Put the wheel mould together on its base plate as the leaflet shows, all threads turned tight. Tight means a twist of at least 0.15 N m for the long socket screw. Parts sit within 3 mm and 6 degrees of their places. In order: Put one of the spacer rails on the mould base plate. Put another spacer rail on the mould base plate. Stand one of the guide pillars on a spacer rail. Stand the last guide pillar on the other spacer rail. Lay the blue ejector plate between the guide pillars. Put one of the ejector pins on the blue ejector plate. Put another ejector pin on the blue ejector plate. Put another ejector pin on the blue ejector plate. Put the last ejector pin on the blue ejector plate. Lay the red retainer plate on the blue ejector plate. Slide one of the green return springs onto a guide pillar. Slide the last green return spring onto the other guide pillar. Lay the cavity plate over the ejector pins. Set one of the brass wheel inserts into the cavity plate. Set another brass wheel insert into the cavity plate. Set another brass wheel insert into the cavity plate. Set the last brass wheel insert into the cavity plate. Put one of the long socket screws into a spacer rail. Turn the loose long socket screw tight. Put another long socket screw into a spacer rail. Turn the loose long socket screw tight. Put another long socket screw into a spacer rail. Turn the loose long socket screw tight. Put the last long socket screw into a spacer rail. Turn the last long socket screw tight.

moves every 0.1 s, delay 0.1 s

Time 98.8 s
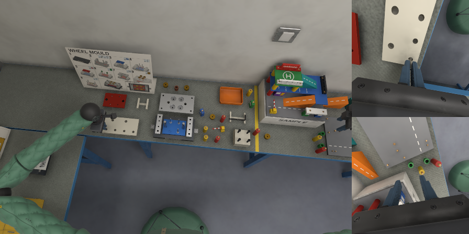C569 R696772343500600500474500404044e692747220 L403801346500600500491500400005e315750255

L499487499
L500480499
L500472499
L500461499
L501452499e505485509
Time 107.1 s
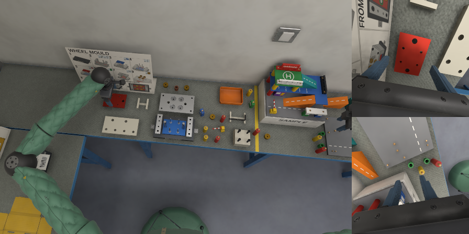C569 R696772343500600500474500404044e692747220 L410797389500600500491500400103e336748286

L499517499
L500519499
L500516499
L499515499
L499511499
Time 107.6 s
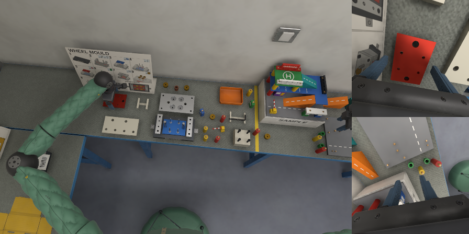C569 R696772343500600500474500404044e692747220 L410806389500600500491500400102e336751286

L499505499
hold
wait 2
L499499499500500500460
L499499499500500500460
L499499499500500500460
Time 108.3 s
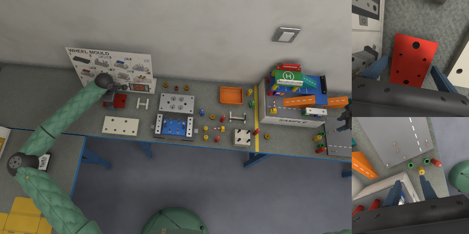C569 R696772343500600500474500404044e692747220 L410808389500600500491500400102e336752286

L499499499500500500460
L499499499501500500490
L499499499501500500490
L499495499500500500490
L499488499
